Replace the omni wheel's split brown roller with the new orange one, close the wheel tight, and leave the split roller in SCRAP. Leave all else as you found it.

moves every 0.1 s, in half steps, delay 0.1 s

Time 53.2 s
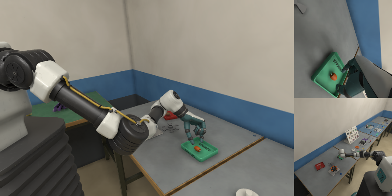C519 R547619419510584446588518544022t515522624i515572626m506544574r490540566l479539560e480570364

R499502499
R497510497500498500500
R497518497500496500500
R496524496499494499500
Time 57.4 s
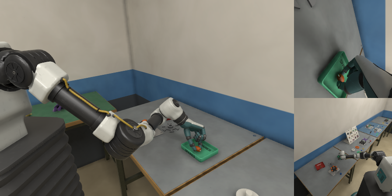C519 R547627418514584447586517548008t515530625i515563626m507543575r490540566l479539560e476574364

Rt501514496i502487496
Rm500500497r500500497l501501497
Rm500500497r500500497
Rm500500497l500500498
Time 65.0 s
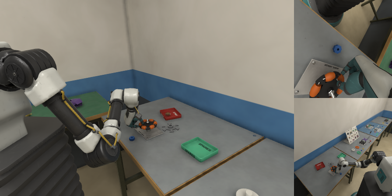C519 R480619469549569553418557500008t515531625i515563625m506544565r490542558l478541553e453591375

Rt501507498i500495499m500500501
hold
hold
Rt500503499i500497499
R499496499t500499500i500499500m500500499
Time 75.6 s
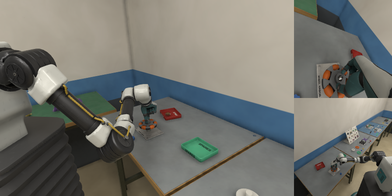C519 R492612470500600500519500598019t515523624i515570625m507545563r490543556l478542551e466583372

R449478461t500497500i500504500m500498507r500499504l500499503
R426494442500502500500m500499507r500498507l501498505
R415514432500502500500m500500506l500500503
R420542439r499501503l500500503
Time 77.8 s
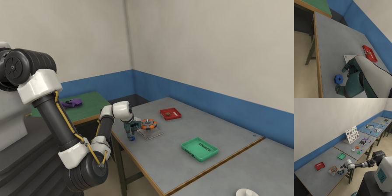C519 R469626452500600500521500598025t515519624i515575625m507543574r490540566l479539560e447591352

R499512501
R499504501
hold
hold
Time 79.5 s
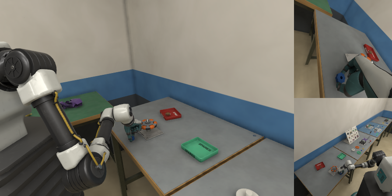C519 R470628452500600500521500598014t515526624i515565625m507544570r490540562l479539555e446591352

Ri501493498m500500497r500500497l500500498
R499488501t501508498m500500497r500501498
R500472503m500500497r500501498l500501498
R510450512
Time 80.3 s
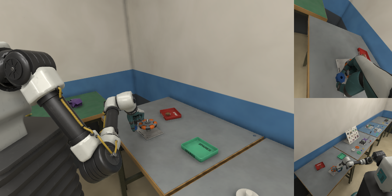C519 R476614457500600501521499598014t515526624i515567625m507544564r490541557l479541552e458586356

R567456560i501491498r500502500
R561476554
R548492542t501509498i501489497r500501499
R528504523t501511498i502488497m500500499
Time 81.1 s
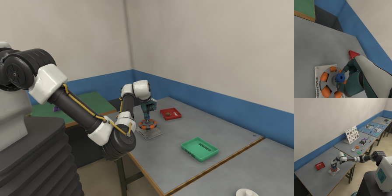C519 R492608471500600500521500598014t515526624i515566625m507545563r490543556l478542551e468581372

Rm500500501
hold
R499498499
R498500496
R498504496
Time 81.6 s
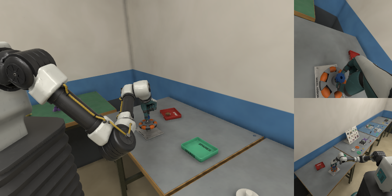C519 R492608471500600500521500598014t515526625i515566625m507544564r490543556l478542551e468581372

R499508499
R497508500
R497506500
hold
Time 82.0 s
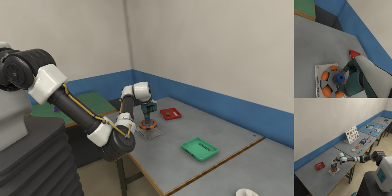C519 R492610470500600500521500598014t515526625i515566625m507544564r490543556l478542551e468582372

hold
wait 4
R499498499
hold
hold
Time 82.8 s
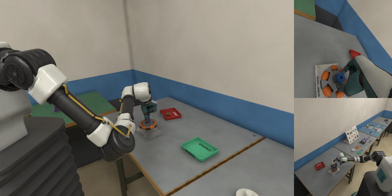C519 R492611470500600500521500598014t515526625i515566626m507545564r490543556l478542551e467582371

R497498500500514500500
R497498500500528500500
R496498499500536500500
R496498499499540499500t502510497i501490497
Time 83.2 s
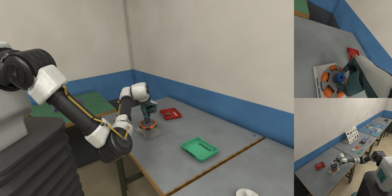C519 R492611470500600501533500594014t514526625i515566626m507545564r490543556l478542551e465584372

R497498500499542499500t502509498i501490498
R497498500500542500500t502510497i501488497m500500499
R497496500500542500500t502512497i502487497
R497498500500538500500t502510498i502490498
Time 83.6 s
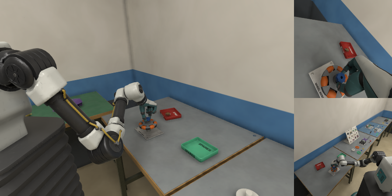C519 R492611470500600500559500581014t514527624i515566626m507545563r490543556l478542551e456589377

R497498500499526499500t501503499i501496499m500500501
Rt500499500i500501500m500500501
Rt500497500i499503500
Rt500496500i499504500
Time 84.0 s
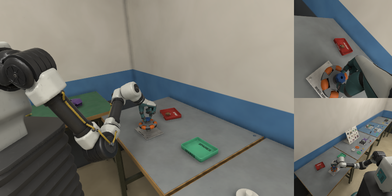C519 R492611470500600500571500571016t514525624i515568626m507545564r490543556l478542551e450591382

Ri500503500
Rt500499500m500499503r500499502l500499501
Rt501500500m500499506r500500504l501498505
R498496496r500499504l500499503
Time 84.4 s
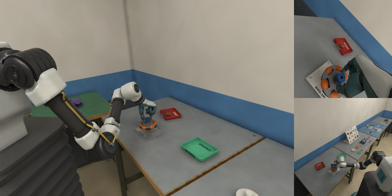C519 R492611470500600500570500571020t514522624i515571626m507544565r490543557l478542552e450591382

R499496475500494500500m499500506r500497504l501498505
R504494457500490500500m499500505r500497504l500499504
R521494487500488500500m500500502r500499504
R531496531501488501500i500497499m500500502r500501503
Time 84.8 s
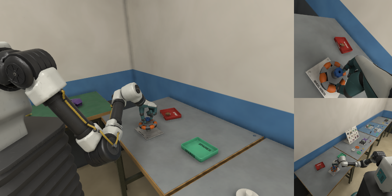C519 R494611465500600500566500575020t515522624i515572626m506543573r490540563l478539558e456589374

R498496561500488500500i500499499r500500502l501500501
R453498557500488500500i500499500r500500502l501500501
R433498514500488500500
R448496468501490499500t508508500
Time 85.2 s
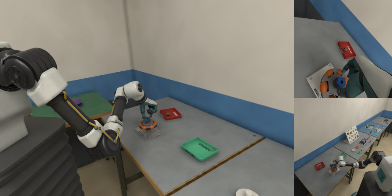C519 R491610474500600500560500580025t511517624i515571625m506543574r490540565l479539559e452590384

R501498441500490500500t503504500
R548498449501488501500t500501500
R568500489499488499500
R546500529499490501500i499488498
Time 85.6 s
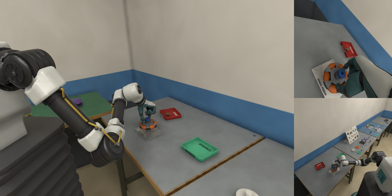C519 R494611466500600500552500585021t515523624i515574626m506543574r490540566l479539559e462586371

R489494556500490500500i500496499
R441494549500488500500i500499500
R429496505501488499500i500501500
R453496462501488499500t508507500
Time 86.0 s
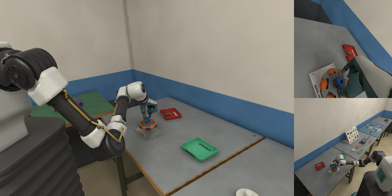C519 R490611474499600500546500589024t511517625i515570625m506543574r490540566l479539559e457588380

R511500442500488500500t503503500
R556498457500488500500t501501500
R569498499499490499500t499500500
R542500537499490501500i498489499
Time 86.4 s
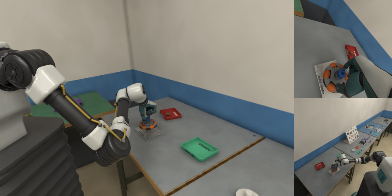C519 R493610466501600500538500592023t516523624i515578626m506543574r490540566l479539559e464584368

R482496554500488500500
R434496539500488500500i500499500
R432496494500490500500t502501500
R462494456501490499500t507507500
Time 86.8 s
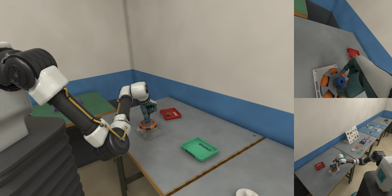C519 R490611473499600500531500595025t511517625i515571625m506543574r490540566l479539559e461586377

R521498445500488500500
R562498465500488500500
R567500510499490499500
R534502545499490501500t500499500i499488499
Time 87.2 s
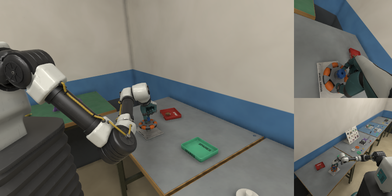C519 R494611466501600500522500597022t515523624i515578626m506543574r490540566l479539559e470580366

R471496552500488500500i500495500
R429494527500488497500i500499500
R434494480501488499500
R471496449501490501500t506508500
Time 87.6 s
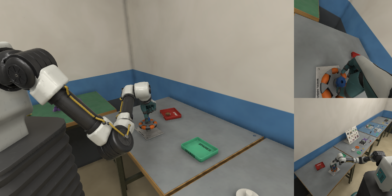C519 R489611473500600500514500599024t512518625i515570625m506543574r490540566l479539559e465584376

R529498451500490500500t502504500
R566498479500488500500t500501500
R564500522499488499500
R527500550499490501500i499488499
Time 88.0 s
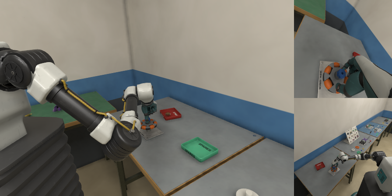C519 R495611467501600500505500600022t515523625i515578626m506543574r490540566l479539559e474576365

R465496547500490500500
R426496515499488499500i500499500
R440496471500488500500
R478496444501488501500t507507499
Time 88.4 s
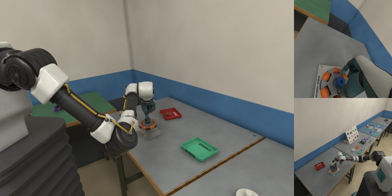C519 R489611473500600499497501600024t511517625i515570625m506543574r490540566l479539559e469581375

R535496456500488500500
R568498489500488500500t501501500
R559500533499490499500
R519502556499490499500i498488499
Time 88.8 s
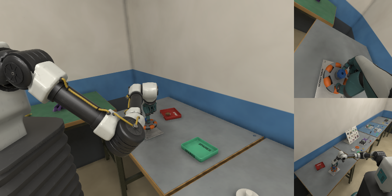C519 R495611467500600500488500599023t516523624i516578626m506543574r490540566l479539559e477573366

R456498541500488500500t499500500i499495499
R427494503501488499500i500499500
R445494460501490499500i500501500
R482494443501490501500t508508500
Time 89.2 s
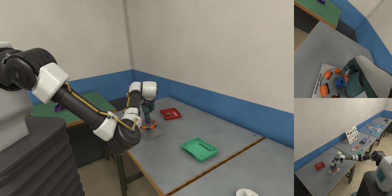C519 R489611472500600500480500598025t510517625i515570625m506543574r490540566l479539559e472578375

R517498475499488501500t503504500
R530500520499488501500t501501500
R521500533
hold
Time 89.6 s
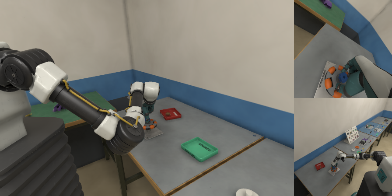C519 R491611469500600500472500596019t516523624i515572626m506543574r490540566l479539559e476574371

Ri500499500
R497494497
R501494496
R521496487
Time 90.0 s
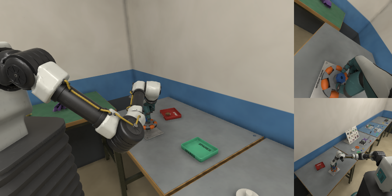C519 R492611470500600500472500596019t515523624i515571625m506543574r490540566l479539559e476575373

R536498485
R524498512
R493496543
R449496534
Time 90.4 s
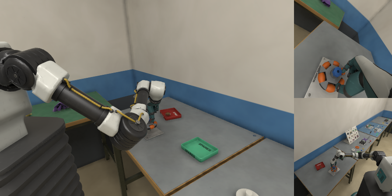C519 R497611471500600500472500596019t515523624i515571626m506543574r490540566l479539559e478572373

R428496496
R449498455
R492496441t507508500
R543496463
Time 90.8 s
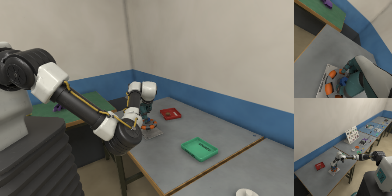C519 R488611468500600500472501596021t514521625i515571626m506543574r490540566l479539559e474577372

R567498505t500501500
R551500545
R511500559t499499500i498487499
R453498536i500495499
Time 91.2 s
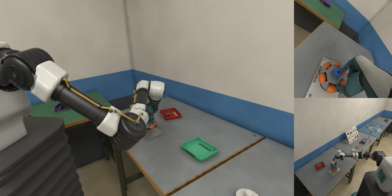C519 R497611471500600500472500596020t515523625i515573626m506543574r490540566l479539559e478572372

R426494494i500499500
R447496454
R488496440t508507500
R541496465
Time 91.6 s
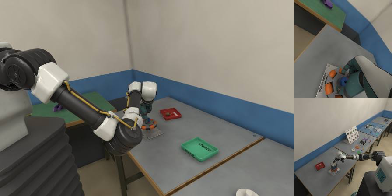C519 R488611468501600500472500596021t514521625i515571626m506543574r490540566l479539559e474577372

R567498507t501501500
R553500546
R511502559i499488499
R453498536i500495499
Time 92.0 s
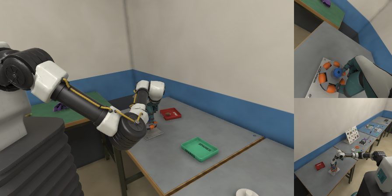C519 R496611473500600500472500596020t516523625i515571626m506543574r490540566l479539559e476574377

R428494493501500499500i500499500
R447494454
R488494440t508507500
R541496465t502504500
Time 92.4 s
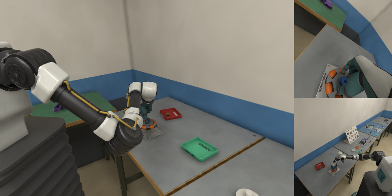C519 R488611468501600500472500596021t514521625i515571626m506543574r490540566l479539559e474577372

R568498506t500501500
R553500546
R512502560i498487498
R453500536
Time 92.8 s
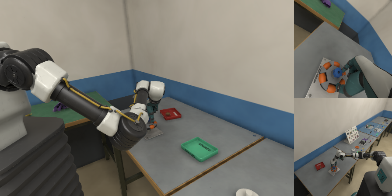C519 R496611472500600500472500596019t515523625i515571626m506543574r490540566l479539559e476574376

R426494494i500499500
R447494454
R488494440t508507499i500501500
R543498466
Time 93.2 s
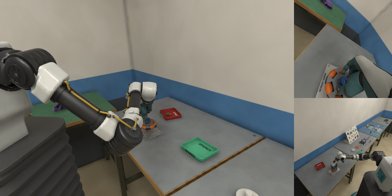C519 R488611468501600500472500596021t514521625i515571626m506543574r490540566l479539559e474577372

R568500506t501501500
R553500546t499499500
R511502559i499487499
R453498536i500495500
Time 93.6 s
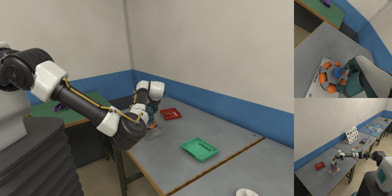C519 R496612472500600500472500596020t515523624i515572625m506543574r490540566l479539559e476574376

R426494494i500499500
R447494454
R488494440t508507500
R541498465t503504500
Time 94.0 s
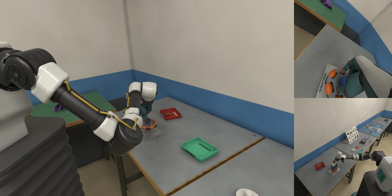C519 R488611468501600500472500596021t514521624i515571625m506543574r490540566l479539559e474577372

R568500506t501501500
R553500546
R512502560t499500500i498488499
R453498536
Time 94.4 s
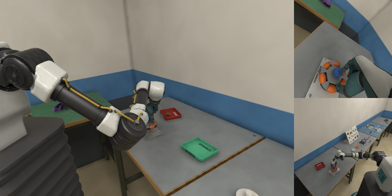C519 R497612471500600500472500596020t516523624i515573626m506543574r490540566l479539559e478572372

R426494494i500499500
R447494454
R488494440t508507500
R543496466
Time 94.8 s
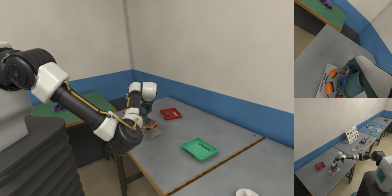C519 R488611468501600500472500596021t514521624i515571625m506543574r490540566l479539559e474577372

R568500506t501501500
R553500546
R511502559i498488499
R453498536
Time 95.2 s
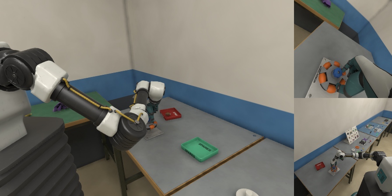C519 R497612471500600500472500596020t516523624i515573626m506543574r490540566l479539559e478572372

R426496494i500499500
R447494454t502501500
R488494440t508507500
R541496465t503504500
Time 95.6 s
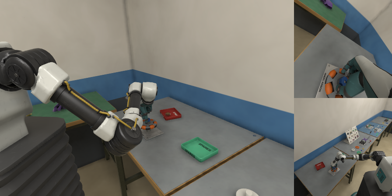C519 R488611468501600500472500596021t514521625i515571626m506543574r490540566l479539559e474577372

R564500505t501501500
R538500527t499500500
R491502527i499488499
R471498517i500491499
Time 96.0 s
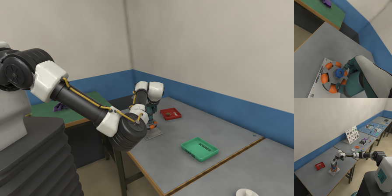C519 R495612469500600500472500596021t515523624i515574626m506543574r490540566l479539559e479572370

R480494506i500494499
Ri500499500
Ri500502500
R501498499
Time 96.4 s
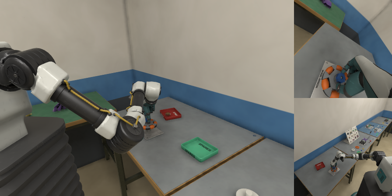C519 R492611470500600500472500596018t515523625i515569625m506543574r490540566l479539559e476575373

R521498489
R538498483
R524496512
R492498541i500497500
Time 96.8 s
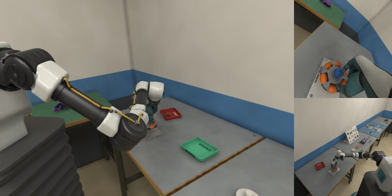C519 R497612468500600500472500596020t515523624i515573626m506543574r490540566l479539559e478572371

R447496533
R428496496
R450498457
R489496441t509508500
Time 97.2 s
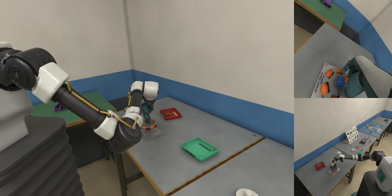C519 R488612472500600500472500596025t511517625i515571626m506543574r490540566l479539559e473577376

R543496463t503504500
R567496505t501501500
R551498545
R515500560t499499500i498489499
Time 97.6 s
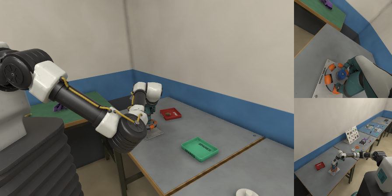C519 R495611468500600501472499596023t516523625i516579627m506543574r490540566l479539559e479571368

R455500537i499494499
R428496496i499499500
R447494454
R486494438t509508500i500501500
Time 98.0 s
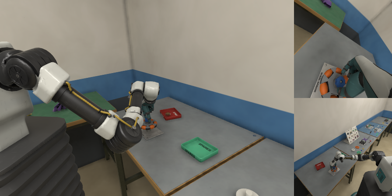C519 R489612472500600500472500596025t510517625i515570626m506543574r490540566l479539559e473577376

R541496465t503504500
R568498506
R553500546
R525500561t499499500i497492499
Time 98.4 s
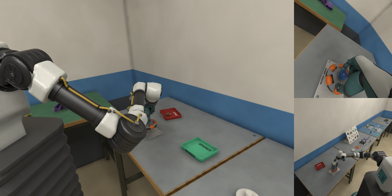C519 R494611467500600501471499596023t516523625i517580627m506543574r490540566l479539559e479571368

R480502530i499493499
R466496487i499498500
R472494474i499500500
R485492486
